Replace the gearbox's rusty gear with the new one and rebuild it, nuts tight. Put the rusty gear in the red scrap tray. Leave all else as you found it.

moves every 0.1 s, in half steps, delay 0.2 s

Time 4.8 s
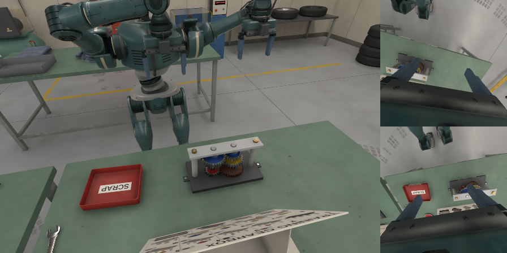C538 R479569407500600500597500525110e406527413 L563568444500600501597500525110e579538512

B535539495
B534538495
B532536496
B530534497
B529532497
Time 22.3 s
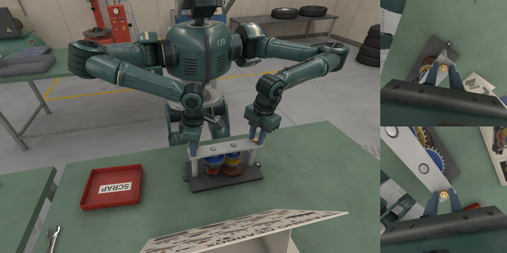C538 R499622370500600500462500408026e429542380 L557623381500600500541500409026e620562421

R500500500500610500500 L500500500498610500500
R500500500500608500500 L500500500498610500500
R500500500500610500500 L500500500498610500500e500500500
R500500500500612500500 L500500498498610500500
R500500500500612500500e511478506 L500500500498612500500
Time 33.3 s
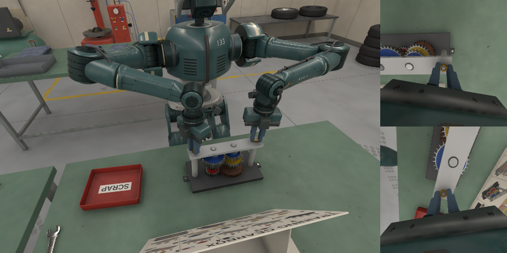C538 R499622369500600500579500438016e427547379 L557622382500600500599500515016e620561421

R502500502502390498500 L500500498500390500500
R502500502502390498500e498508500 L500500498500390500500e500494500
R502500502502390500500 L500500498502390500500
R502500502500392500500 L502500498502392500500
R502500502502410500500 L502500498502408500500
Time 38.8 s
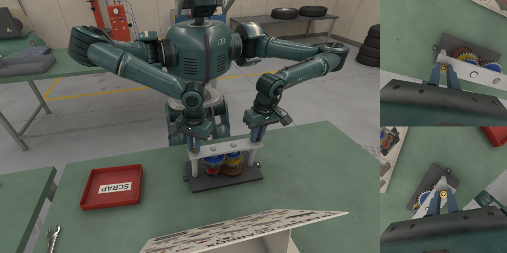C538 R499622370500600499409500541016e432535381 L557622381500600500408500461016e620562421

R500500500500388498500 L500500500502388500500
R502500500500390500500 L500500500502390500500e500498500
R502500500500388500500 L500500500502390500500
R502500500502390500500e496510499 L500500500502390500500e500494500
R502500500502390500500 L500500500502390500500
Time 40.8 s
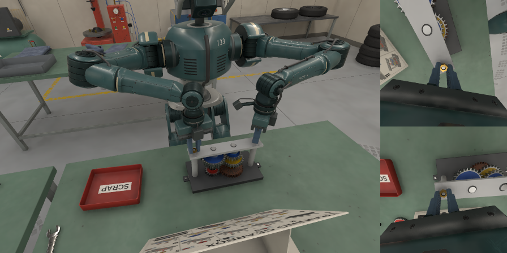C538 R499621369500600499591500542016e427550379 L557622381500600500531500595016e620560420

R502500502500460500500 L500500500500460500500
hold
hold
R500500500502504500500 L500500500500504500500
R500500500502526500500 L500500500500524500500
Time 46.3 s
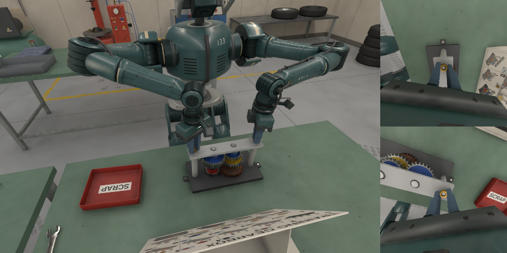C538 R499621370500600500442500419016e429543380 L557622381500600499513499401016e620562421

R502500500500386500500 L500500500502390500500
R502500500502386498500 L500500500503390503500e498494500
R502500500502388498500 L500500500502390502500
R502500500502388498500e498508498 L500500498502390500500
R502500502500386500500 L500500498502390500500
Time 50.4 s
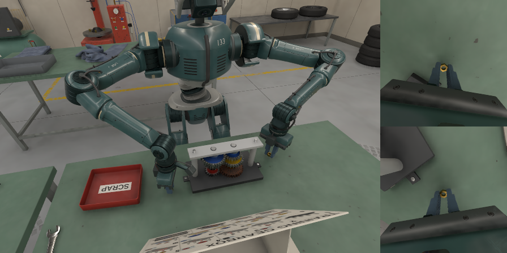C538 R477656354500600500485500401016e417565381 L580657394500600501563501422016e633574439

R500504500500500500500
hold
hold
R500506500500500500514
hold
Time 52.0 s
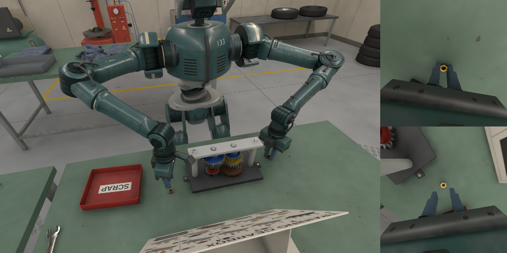C538 R477642354500600499488499401030e414558383 L580659394500600500560500420016e633576439

R551416519500484500500
R571438530502484500500
R584462535502484500500e565470475
R592480537500486500500
R598492538500486500500
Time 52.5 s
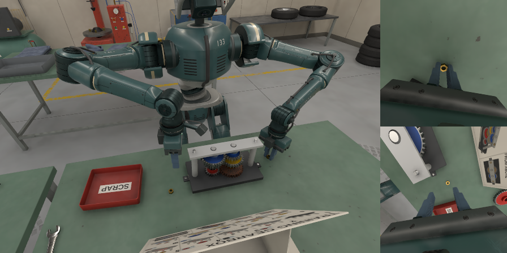C538 R489618359500600500503500400054e421546382 L580659394500600500560500420016e633576439

R600500540500486500500
R596500540500488500500
R592500539500490500500
R586502535500490498500
R570502528500490498500e566498496
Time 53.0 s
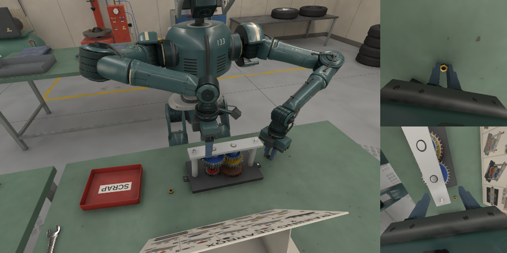C538 R512616368499600500515500401070e439544377 L580659394500600500560500420016e633576439

R547500519
R526500510500496500500
hold
hold
hold
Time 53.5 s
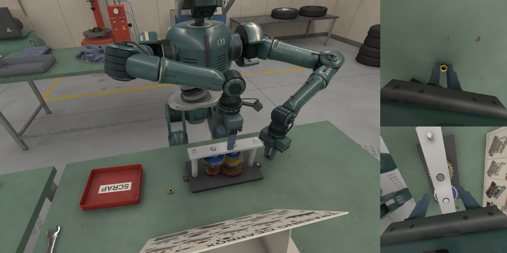C538 R528616375500600500522500402070e455544376 L580659394500600500560500420016e633576439

R500500500
L502504500500500500514
R500508500500502500500
R500518500
R500532500500502500500
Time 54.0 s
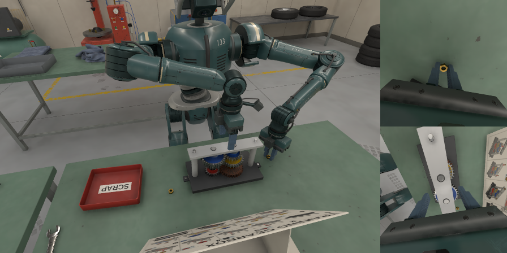C538 R527616375500600500522500402070e454544376 L580660395500600500559500420022e633576439

R500540500500502500500
R500536502500502500500
R500526500
hold
R500504498
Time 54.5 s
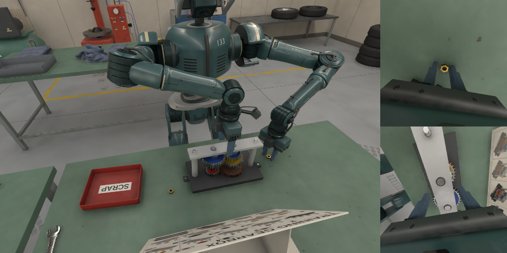C538 R527624376500600500520500402070e455548375 L580660395500600500559500420030e633576439

hold
R500500498500500500460
R500500500500500500460
R500500500500500500460
R500502498500500500460
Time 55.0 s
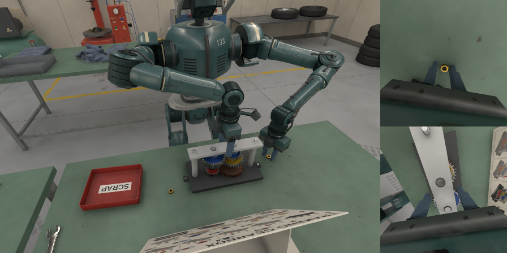C538 R527625376500600500520500402055e455549374 L580660395500600500559500420029e633576439

R502502498500500500460
R502502498500500500490
R502502498500500500490 L503496497
R500502500500500500490 L503486497
R500502500 L500462498
L500436500500504500500e510466510
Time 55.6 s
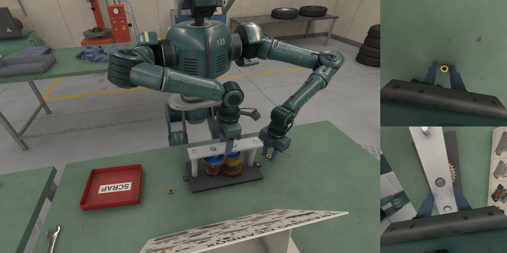C538 R527625375500600500520500402048e455549374 L580659395500600500559500420030e633576439

R500496500 L498416500500506500500e507458508
R500484500 L497404497500508500500
R500462498 L487398495500510500500
R498438498 L474398490502512500500
R483430484 L454408484502512500525
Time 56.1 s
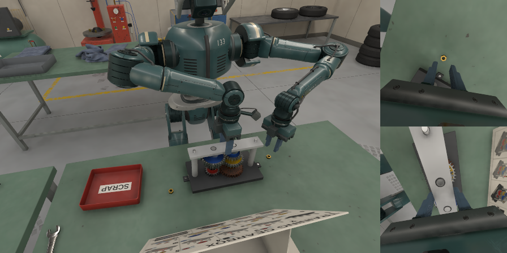C538 R527623375500600500520500402048e455547375 L580640394500600499556499417030e635566441

R459444462 L440422476500512500500e468464448
R437464441 L423438471500512500500e455466433
R427484433 L411458466500512500500e443472424
R421498429 L405476465500510500500e430482419
R422506427 L402488462500510500500e425488422
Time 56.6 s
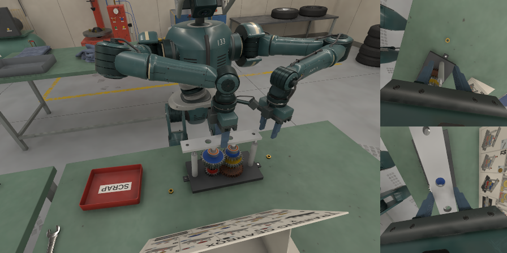C538 R520610368500600500520500402048e446543376 L567620389500600500547500412052e628558431

R423514430 L405496465500508500500
R427524433500498500500 L415502469500508500500
R430538435e464524504 L432502475500506502500
R435550441e473526502 L453500481500504502500
R444566449e480534500 L475498490
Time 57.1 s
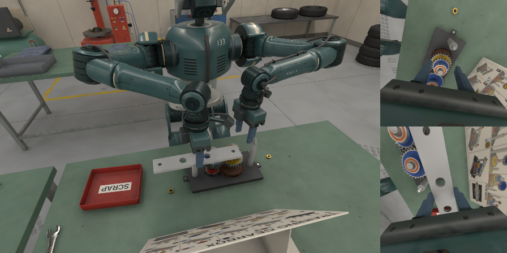C538 R500613350500600500520500402048e431547378 L543616380501600500540500408055e609556412

R452578457e486542497 L490500498
R464588468e495546495
R475596476500498500500e506544493
R485598486
R493596492
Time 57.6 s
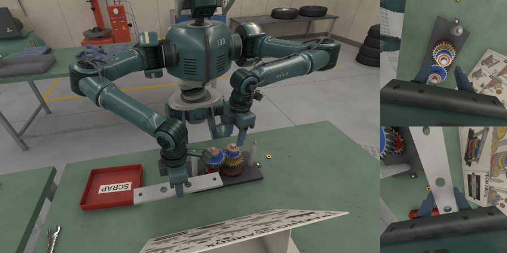C538 R486631337500600500521500402048e426557378 L536616377500600500538500407055e604556408

R497580497
R498562500 L500500500
R500540500
R502526502
R500514502
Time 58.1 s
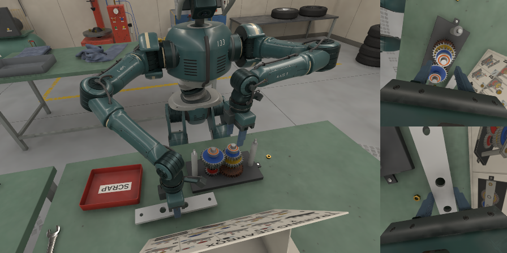C538 R483654334500600500521500402048e429568376 L536616377500600500538500407055e604556408

R502506500
hold
hold
hold
R500502502500500500522 L500512500
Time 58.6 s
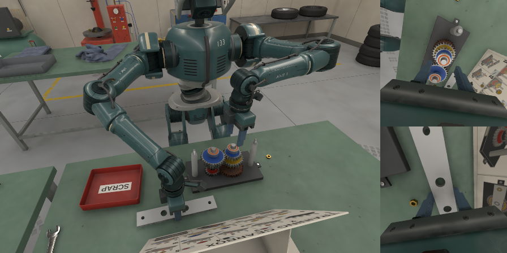C538 R483658335500600500521500402048e430571376 L536616377500600500538500407055e604556408

L500526498
L500546498
L498558498e497522495
L498554500
L500536500500500500460
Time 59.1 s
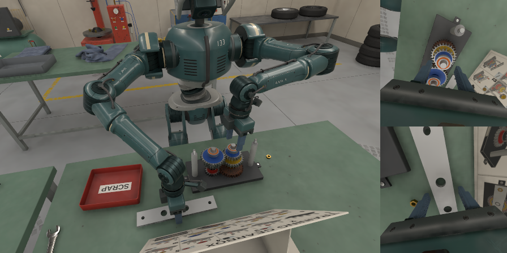C538 R483659335500600500521500402070e430571376 L536623377500600500538500407055e603559408

R500500500 L502518500500500500460
L500506500500500500460
L500500500500500500460
L500500500500500500490
L500500500500500500490
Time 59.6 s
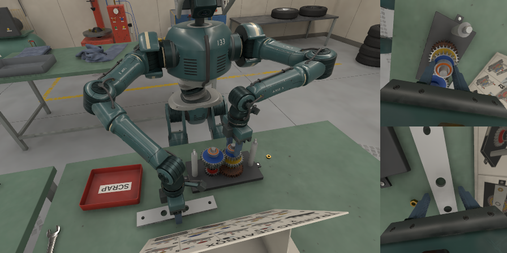C538 R483659335500600500521500402070e430570376 L536630377500600500538500407041e603562407

L500500500500500500490
L500498500500504500500
L500498498498508500500
L500496500498514500500
L500492500500518500500
L500492500500516500500
L500490498500514500500
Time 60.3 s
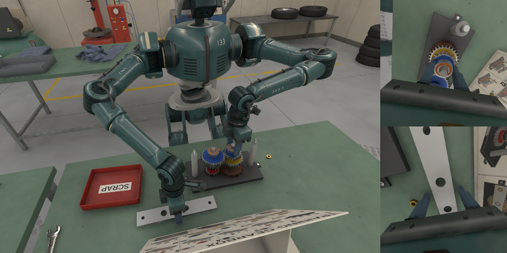C538 R483659335500600500521500402070e430570376 L536630377500600500532500405040e603562407

L500490500498526500500
L500488500498544502500
L500484500498564502500
L500482500498580500500e498490500
L500480500498588500500e498488500
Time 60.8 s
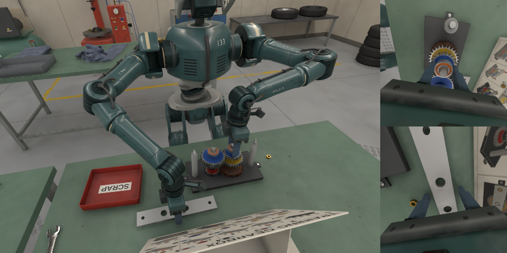C538 R483659335500600500521500402070e430570376 L536629377500600500500500400040e603563408

L500480500498588500500e498490500
L500478500498588502500e503490503
L500478500498588502500e503490503
L500480500498590500500e503492503
L500470500498588500500e498494500
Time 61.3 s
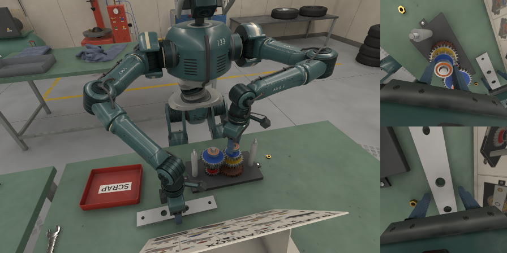C538 R483659335500600500521500402070e430570376 L536627377500600500429500430040e603562408

L500470500498588500500e498492500
R500496500 L500472500498588502500e503490503
R500490502 L500480500498588502500e498496500
R500476500 L502494502500588500500e500500500
R502450500500502500500 L500496502500588500500
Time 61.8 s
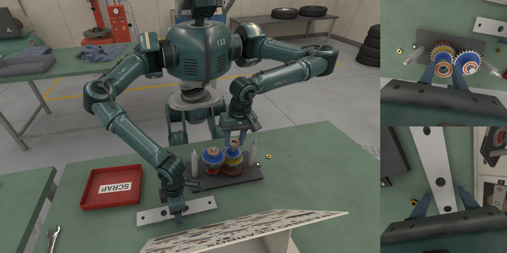C538 R483658335500600500521500402070e430570376 L536622377500600499400500493040e603560408

R503428503500504500500 L500500502498584500500e498498500
R508408508500506500500 L500498502498572500500
R515402518502506500500 L502496502500554500500
R523404528500508500500 L502484500500528500500
R533408538500508500485 L506474499500506500500
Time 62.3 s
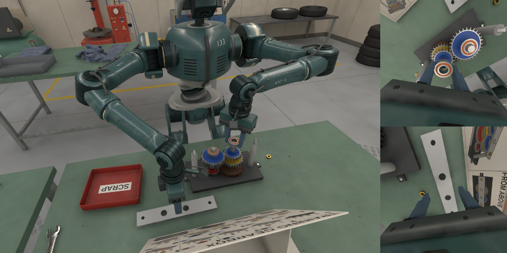C538 R485641336500600500518500402070e427563377 L536621377500600500421500561040e604560408

R543420548500508500500e509450504 L527462498500486500500
R553434559502508500500 L554466496500474500500
R559452568502508502500 L582482491500468500500
R564464573500508500500 L601500489500468500500e561498548
R567478576500508500500 L607514489500466498500e560500552
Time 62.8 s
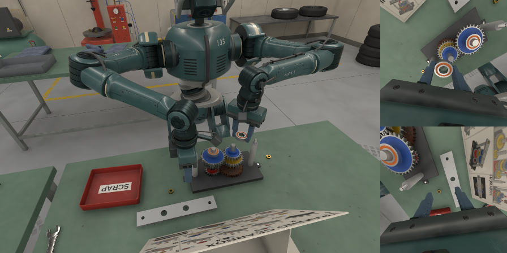C538 R495620348500600500511500401055e427550378 L544614376500600500418500557040e608557411

R569488579500506500500 L605524488500464498500
R562494571502506500500 L597538489500462500500
R554498563 L586550490500462500500
R539500545500504498500 L573562494500462500500
R525500528 L561574495500462500500
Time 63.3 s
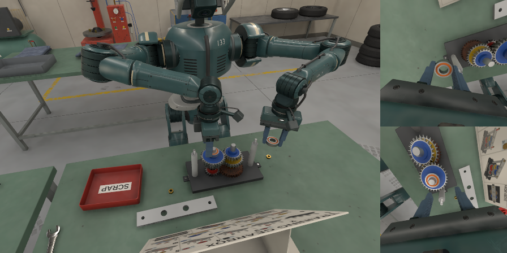C538 R512616368499600500505500400055e438545377 L570620374500600500404500528040e623560424

R512500513 L548586494500462500500
L536594496500464498500e505534507
L525600497500466498500e500536502
L513596499500470500500e495538497
L504580499500476500500e491536494
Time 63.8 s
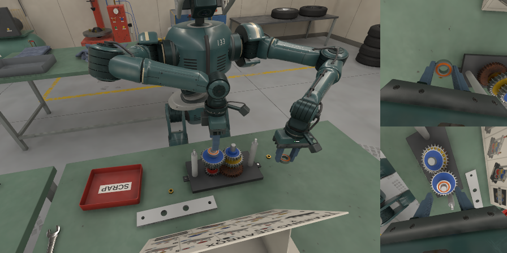C538 R517616373500600500504500400055e443544376 L584642373500600500400500494040e628569430

L500558500500484500500e493522494
L498536500e495516497
R500500500 L500524500e498512500
L500510500e498506500
L500504500500500500500
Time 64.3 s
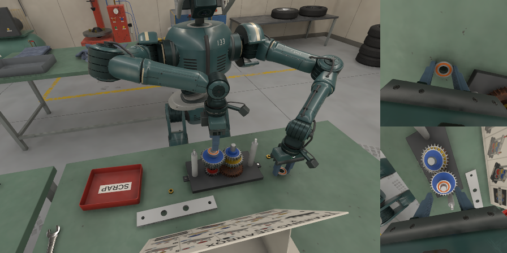C538 R516616373500600500504500400055e443544376 L585659372500600500402500479040e626577429

hold
hold
R500512500 L500500500500500500515
R500526500
R498546500
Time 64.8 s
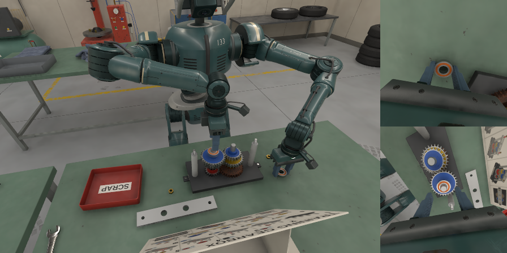C538 R516616373500600500504500400055e443544376 L585659372500600500402500479040e626577428

R498558500
R500554500
R500536500500500500460
R500516500500500500460
R500504500500500500460
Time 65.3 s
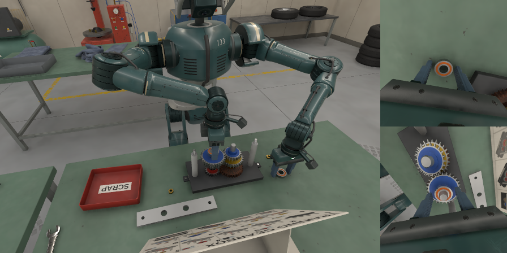C538 R516628373500600500504500400054e445550375 L585659372500600500402500479055e626577428

R502500500500500500460
hold
R500500500500502500500
R500498500500506500500
R500496500500514500500
R500494500500518500500
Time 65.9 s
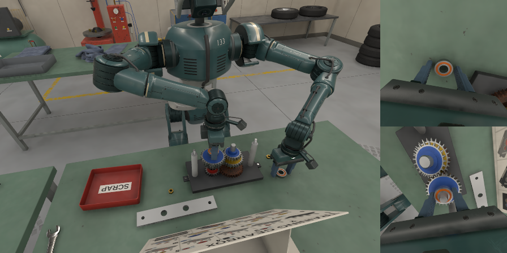C538 R516629373500600500503500400041e445551374 L585659372500600500402500479055e626577428

R502494500500516500500
R502492500500514500500e503488503
R502490500500526500500
R500488500498542500500
R500486500498562500500
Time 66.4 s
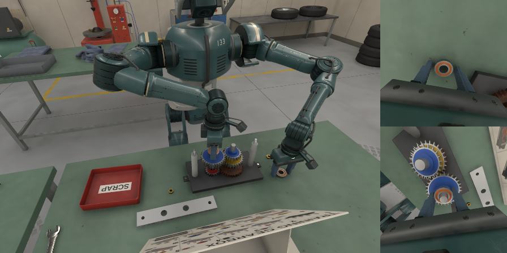C538 R516629373500600500485500401041e445550375 L585659372500600500402501479055e626578428

R500486500500578500500
R500486500500586500500
R500486500500586500500e503478505
R500484500500588500500
R500478500500588500500
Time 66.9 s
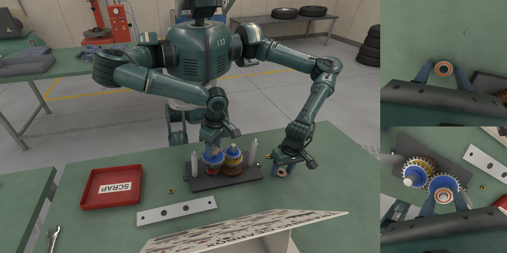C538 R516627373500600500432500426041e445548375 L585659372500600500402500479055e626578428

R500480500498588502500
R500482500498588502500
R500486500500586500500
R500488500500588500500
R498492500500590500500e507482506 L500488500
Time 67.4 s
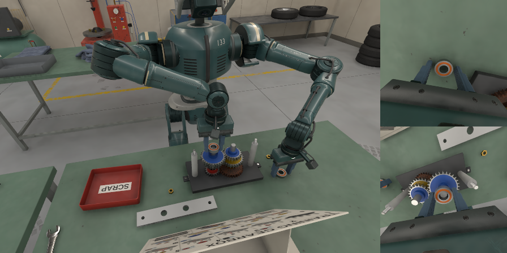C538 R516624373500600500400500496041e446543376 L585659372500600500402500479055e626577428

R500494500500588500500e511482506 L500472500
R500496502500588500500 L498444500
R500494502500584500500 L494420501
R500492500500572500500 L486402499e507454504
R500492500500552500500 L475398501500500500492e502452498
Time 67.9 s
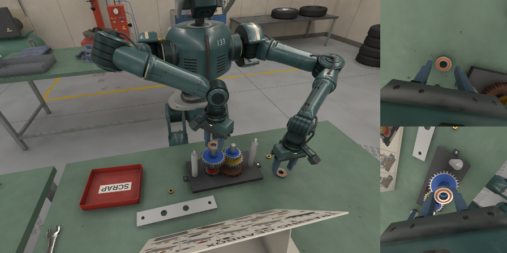C538 R516622373500600500428500569041e447538378 L585651372500600500402500479055e627575429

R498488500500528500500 L459400501e493458486
R494480501500504500500 L442410502e482464478
R476466497500480500500 L424424502e471464465
R452460494502464500500 L412436501502500500500
R426474492502458500500 L402454501
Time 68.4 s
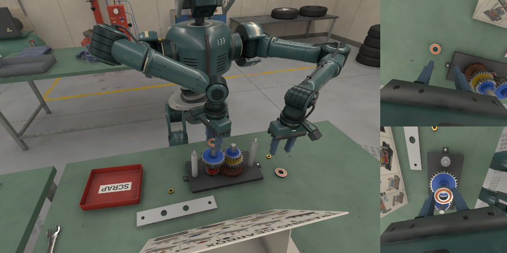C538 R515618373500600500451500587041e447534379 L575626372500600499402500478047e626564427

R408496490500456500500e412504519 L397468502
R398516488500454500500 L391482503
R400528488500450500500 L389492502
R408542490500448500500 L389498502e421496448
R416556492500444502500 L391500503e418494453
